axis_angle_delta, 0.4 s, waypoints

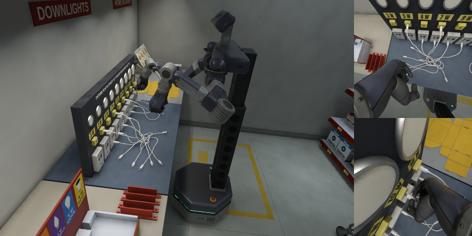R 610 -80 173, 37 54 -76, 13 -84 -53, 0, tips 21 36 106, 19 56 108, 7 45 63, -11 43 56, -22 41 51. L 354 383 301, -27 -51 -82, -69 -49 53, 10, tips 17 -29 106, 18 -65 108, 6 -44 74, -10 -40 66, -21 -39 59. Base. Camera 227 1400 850, 3 -86 -50, -99 -8 8

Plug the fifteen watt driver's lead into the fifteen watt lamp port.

right position: 0.2 0.0 0.4; rotation: 0.48 -0.72 -0.50 0.2; thumb: 0.2 2.5 -1.8; index: 0.6 -2.3 -1.9; middle: 0.0 -0.1 0.0; ring: 0.0 0.0 0.0; little: 0.0 0.0 0.0
left position: 0.0 0.0 0.0; gripper: 1.0; thumb: 0.0 0.0 0.0; index: -0.1 0.0 0.0; middle: 0.0 0.0 -0.1; ring: 0.0 0.0 0.0; little: 0.1 0.0 -0.1
base: 0.0 0.0 0.0
